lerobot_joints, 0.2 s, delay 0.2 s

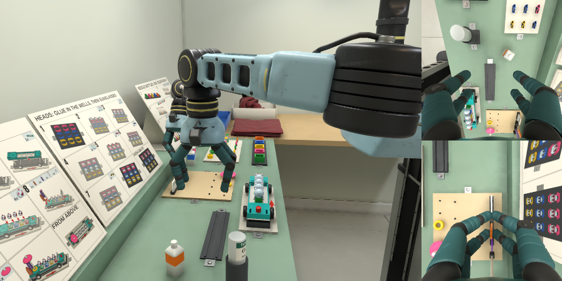R joints 92 22 -108 49 -57 70 -161, 619 -124 118, 0 37 -93, 100 2 1, 0, tips 18 -6 130, 19 7 130, -19 7 131, -19 -9 131. L joints 103 61 -98 109 -83 92 48, 453 258 202, 0 0 -100, 100 2 0, 69, tips 19 43 131, 19 -43 131, -19 -43 131, -19 43 131. Torso joints 668. Base. Camera 345 814 450, 16 -95 -28, -99 -16 -1
{"right_j1.pos": 92.2, "right_j2.pos": 21.8, "right_j3.pos": -107.5, "right_j4.pos": 49.4, "right_j5.pos": -56.9, "right_j6.pos": 69.9, "right_j7.pos": -160.5, "right_grip.pos": 0, "right_thumb_x.pos": 18.5, "right_thumb_y.pos": -6.3, "right_thumb_z.pos": 130.4, "right_index_x.pos": 18.6, "right_index_y.pos": 6.7, "right_index_z.pos": 130.4, "right_middle_x.pos": -18.6, "right_middle_y.pos": 7.4, "right_middle_z.pos": 131.1, "right_ring_x.pos": -18.6, "right_ring_y.pos": -9.2, "right_ring_z.pos": 130.9, "left_j1.pos": 103.5, "left_j2.pos": 61.3, "left_j3.pos": -97.5, "left_j4.pos": 109.0, "left_j5.pos": -82.5, "left_j6.pos": 91.8, "left_j7.pos": 48.4, "left_grip.pos": 62, "left_thumb_x.pos": 18.6, "left_thumb_y.pos": 43.0, "left_thumb_z.pos": 130.8, "left_index_x.pos": 18.6, "left_index_y.pos": -42.6, "left_index_z.pos": 130.9, "left_middle_x.pos": -18.6, "left_middle_y.pos": -42.8, "left_middle_z.pos": 130.8, "left_ring_x.pos": -18.6, "left_ring_y.pos": 42.9, "left_ring_z.pos": 131.0, "t1.pos": 668.4, "forward.pos": 0.0, "left.pos": 0.0, "turn_left.pos": 0.0}

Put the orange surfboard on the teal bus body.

{"right_j1.pos": 100.9, "right_j2.pos": 29.2, "right_j3.pos": -108.9, "right_j4.pos": 76.6, "right_j5.pos": -60.4, "right_j6.pos": 64.6, "right_j7.pos": -141.7, "right_grip.pos": 0, "right_thumb_x.pos": 18.5, "right_thumb_y.pos": -5.2, "right_thumb_z.pos": 129.4, "right_index_x.pos": 18.6, "right_index_y.pos": 3.0, "right_index_z.pos": 128.7, "right_middle_x.pos": -18.6, "right_middle_y.pos": 2.6, "right_middle_z.pos": 129.0, "right_ring_x.pos": -18.6, "right_ring_y.pos": -5.4, "right_ring_z.pos": 129.5, "left_j1.pos": 103.5, "left_j2.pos": 61.3, "left_j3.pos": -97.6, "left_j4.pos": 108.9, "left_j5.pos": -82.5, "left_j6.pos": 91.8, "left_j7.pos": 48.4, "left_grip.pos": 62, "left_thumb_x.pos": 18.6, "left_thumb_y.pos": 42.9, "left_thumb_z.pos": 130.8, "left_index_x.pos": 18.6, "left_index_y.pos": -42.4, "left_index_z.pos": 130.9, "left_middle_x.pos": -18.6, "left_middle_y.pos": -43.0, "left_middle_z.pos": 130.7, "left_ring_x.pos": -18.6, "left_ring_y.pos": 43.2, "left_ring_z.pos": 131.0, "t1.pos": 668.2, "forward.pos": 0.0, "left.pos": 0.1, "turn_left.pos": 0.0}
